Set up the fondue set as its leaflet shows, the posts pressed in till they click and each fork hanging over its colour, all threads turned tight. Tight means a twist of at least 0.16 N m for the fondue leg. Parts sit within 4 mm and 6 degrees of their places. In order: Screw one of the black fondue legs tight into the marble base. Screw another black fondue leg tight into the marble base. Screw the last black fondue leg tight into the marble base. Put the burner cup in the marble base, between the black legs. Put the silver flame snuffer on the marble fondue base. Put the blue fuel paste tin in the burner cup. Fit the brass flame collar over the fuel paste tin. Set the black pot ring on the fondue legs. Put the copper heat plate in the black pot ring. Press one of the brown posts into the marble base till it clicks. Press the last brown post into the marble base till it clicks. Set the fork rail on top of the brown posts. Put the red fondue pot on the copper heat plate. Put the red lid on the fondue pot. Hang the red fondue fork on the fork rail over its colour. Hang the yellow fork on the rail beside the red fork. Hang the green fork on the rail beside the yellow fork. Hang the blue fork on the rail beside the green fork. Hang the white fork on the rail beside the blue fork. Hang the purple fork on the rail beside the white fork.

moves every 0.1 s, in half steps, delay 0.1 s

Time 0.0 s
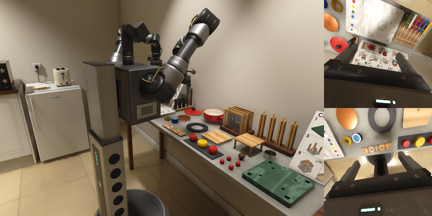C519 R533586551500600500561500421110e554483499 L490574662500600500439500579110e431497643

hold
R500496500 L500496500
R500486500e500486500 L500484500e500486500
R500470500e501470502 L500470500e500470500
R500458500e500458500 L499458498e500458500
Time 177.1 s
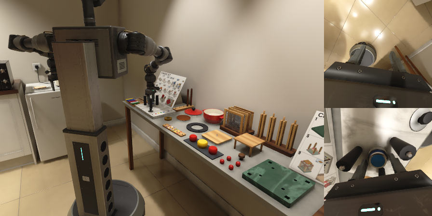C519 R478634658500600500453500412075e507529617 L284601650500600500550500586068e253508604

hold
R502488499
R500468500
R500452500
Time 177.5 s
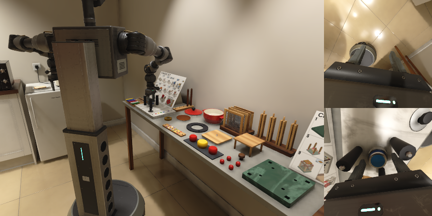C519 R478632658500600500453501412075e508528617 L284601649500600500550500586068e253508604

R500444500
R503440496
R506432490
R519436467
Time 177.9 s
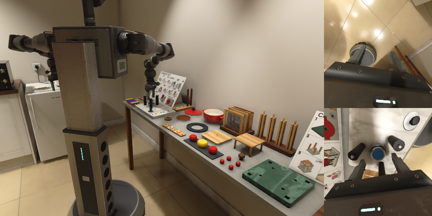C519 R478620657501600501453501412075e512519616 L284601650500600500550500586068e253508604

R538450435
R554474409e582470446
R560500399e580490438
R561522396498500501500
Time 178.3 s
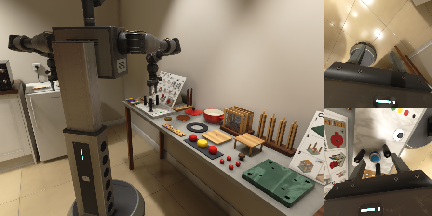C519 R486611643501600501453501412075e528513605 L284601650500600500550500586068e253508604

R560536399
R557542402
R557546401
R556548403
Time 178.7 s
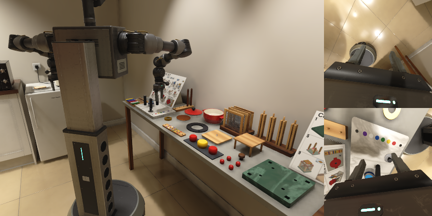C519 R499619621500600500453500412075e543518589 L284601650500600500550500586068e253508604

R557554405
R551558415
R542560429
R529554451
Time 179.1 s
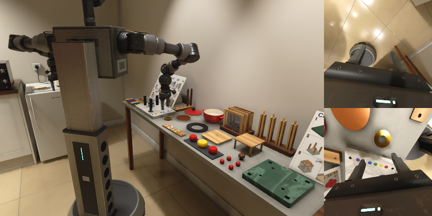C519 R510630602500600500453500412075e551525572 L284601649500600500550500586068e253508604

R517544473
R507530487e500510496
R501512497
hold
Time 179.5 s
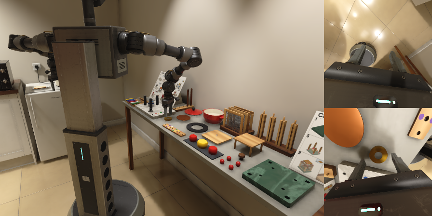C519 R513639597500600500453500412075e551528570 L284601649500600500550500586068e253508604

hold
hold
R499516498
R499534498
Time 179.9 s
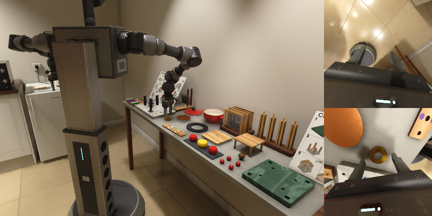C519 R513640597500600500453500412075e551529570 L284601649500600500550500586068e253508604

R499536498498500501500
R500528500
R500516500
hold
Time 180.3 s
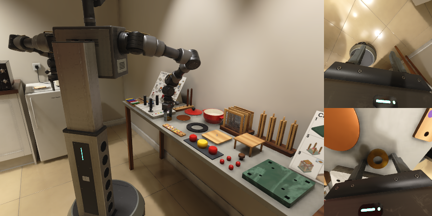C519 R513646597500600499453499412075e550533571 L284601650500600500550500586068e253508604

hold
hold
R500500500500500500460
R500500500500500500460
R500500500500500500460
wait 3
R500500500500500500460
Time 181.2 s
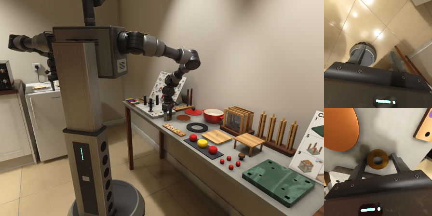C519 R513646596500600499453499412062e550533571 L284601649500600500550500586068e253508604

R500500500500500500460
R500498500500500500490
R500498500500500500490
R500484500500500500490
R497456504
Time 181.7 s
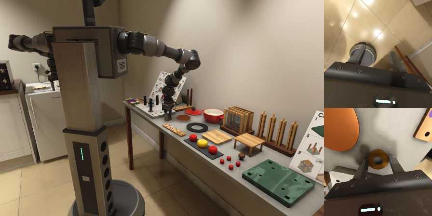C519 R513646596500600499453499412057e550532571 L284601649500600500550500586068e253508604

R490426519
R477404539
R463396560500500500500
R455400578e475440569
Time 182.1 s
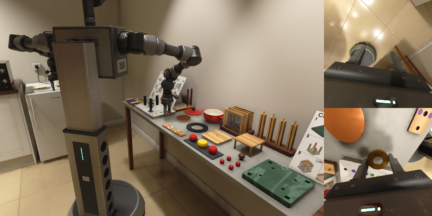C519 R510629602500600500453500412057e550522575 L284601649500600500550500586068e253508604

R450410589
R449418592
R447424593
R445428594
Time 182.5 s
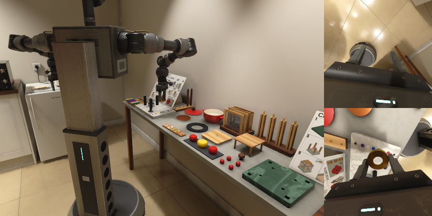C519 R499610621500600500453499412057e541511592 L284602650500600500550500586068e253507604

R441434598
R439444604
R438472607
R442516600
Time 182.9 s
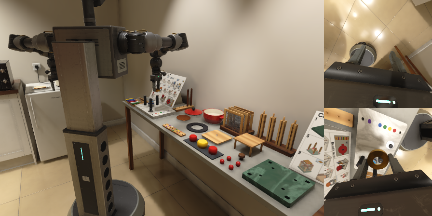C519 R487597642500600499453499412057e526504607 L284601649500600500550500586068e253507604

R452562581
R470598551
R488606524e458566519
R499594507e473556509
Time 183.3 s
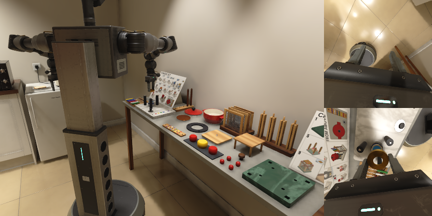C519 R478611657500600499453499412057e512516617 L284602650500600500550500586068e253508604

R503574501
R502560499
R500538500
R501518497
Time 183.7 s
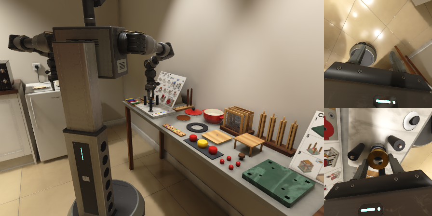C519 R478626658500600499453499412057e508524617 L284601649500600500550500586068e253508604

hold
hold
hold
hold
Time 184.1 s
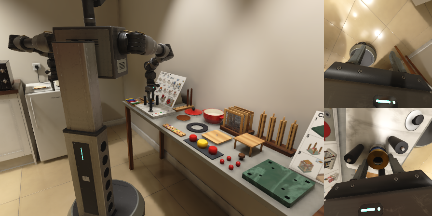C519 R478627657500600500453500412057e509524617 L284601649500600500550500586068e253508604

R500502500
R500506500
R500514500
R502518499
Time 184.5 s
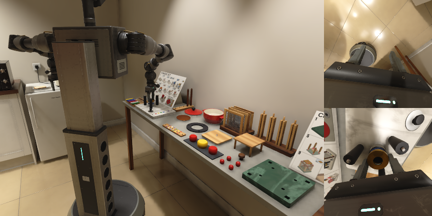C519 R478629657500600500453499412057e508525617 L284601650500600500550500586068e253508604

R502520499
R500518500
R498510501
hold
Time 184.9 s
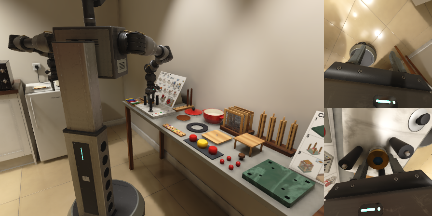C519 R478632657500600499453499412057e507528617 L284601650500600500550500586068e253508604

R500500500500500500500
hold
R502500499500500500511
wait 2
R500500500
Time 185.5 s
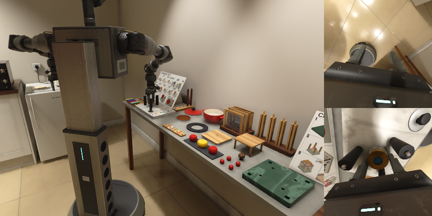C519 R478632657500600499453499412068e507528617 L284601649500600500550500586068e253508604

R500496500
R500476500
R500454500
R500442500
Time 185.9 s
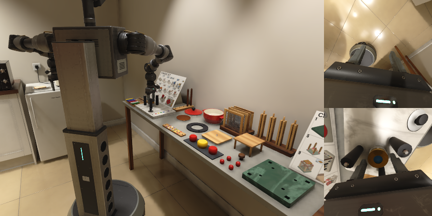C519 R478628658500600500453500412068e509524617 L284601650500600500550500586068e253508604

R504436498
R512424489
R527416475
R556432448
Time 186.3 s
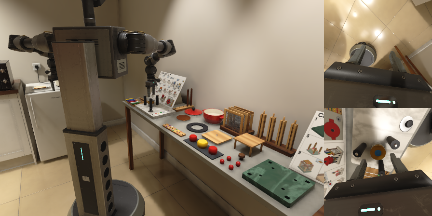C519 R480612655500600500453500412068e516514615 L284602650500600500550500586068e253508604

R582456424
R596484412
R599506408
R595522410
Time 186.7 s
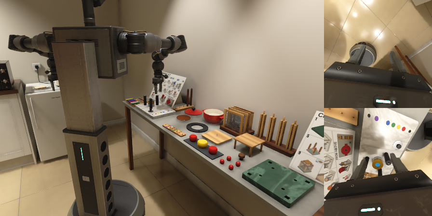C519 R499607638500600500453500412068e536509598 L284601649500600500550500586068e253508604

R593526411
R593528411e563504409
R595528410
R595530410
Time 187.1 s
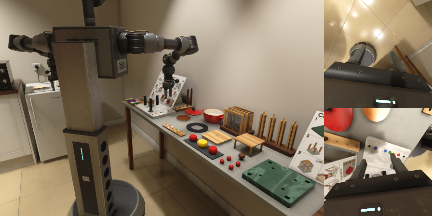C519 R519613619500600500453500412068e550511578 L284601650500600500550500586068e253507604

R593530411
R595530410
R594528413
R594530413
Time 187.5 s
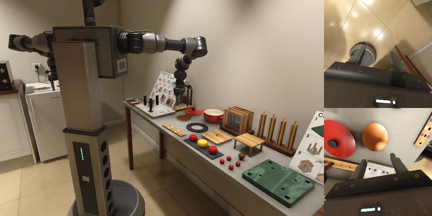C519 R540619600500600500453499411068e559513555 L284601649500600500550500586068e253507604

R593532411
R593536411499502498500
R589540415
R580548424
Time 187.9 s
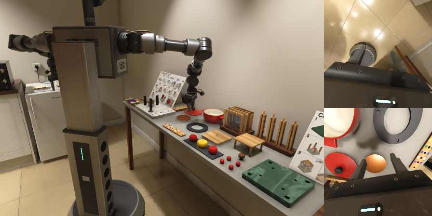C519 R559627581500600499453499412068e561514538 L284601649500600500550500586068e253507604

R567550438
R544548459
R523540479
R508524494
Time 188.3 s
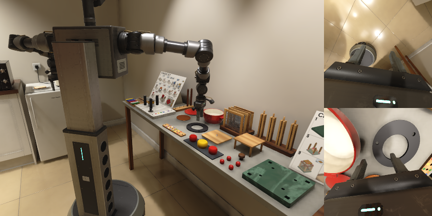C519 R570637572500600499453499412068e561518536 L284601649500600500550500586068e253507604

hold
hold
hold
hold
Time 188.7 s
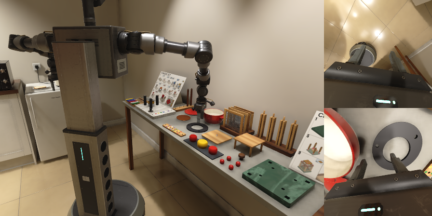C519 R570638571500600499453500412068e560518536 L284601649500600500550500586068e253507604

R498518501501500502481
R498536501503500501500
R500538500
R500530500
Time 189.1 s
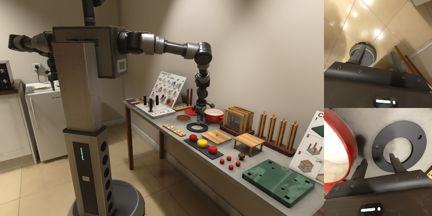C519 R570644572500600500453500412050e560522539 L284601650500600500550500586068e253507604

R499516498
hold
R500500500
hold
